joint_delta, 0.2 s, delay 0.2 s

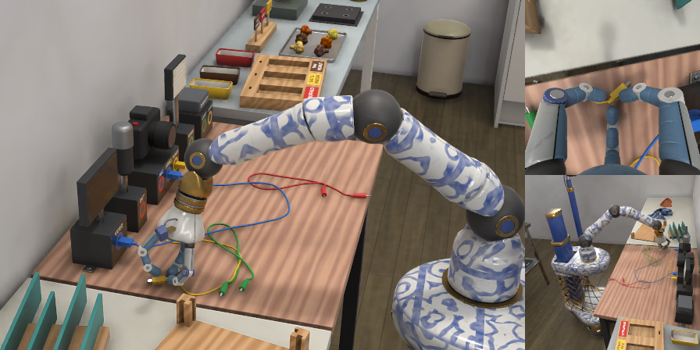R joints -26 45 -21 74 36 51 32, 660 206 15, 22 28 -93, 77 -63 -1, 22, tips 0 -19 133, 17 9 132, -17 10 133. Torso joints 410. Base. Camera 176 1529 989, 20 -86 -47, -97 -24 3

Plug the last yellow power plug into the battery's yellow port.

R454466494584466377445501t500500500i500501502m500500500 B500500500
